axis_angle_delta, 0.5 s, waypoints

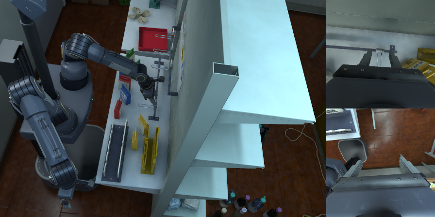R 226 -548 223, 0 0 -100, 0 -100 0, 110. L 527 31 111, 42 0 -91, 0 -100 0, 50. Base. Camera 459 -895 1436, 7 55 -83, 99 7 13

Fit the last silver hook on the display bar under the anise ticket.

right position: 0.0 0.0 0.0; rotation: -0.92 0.38 -0.10 0.1
left position: 0.7 0.0 -3.0; rotation: 0.34 0.02 -0.94 0.3
base: 0.0 0.0 0.0
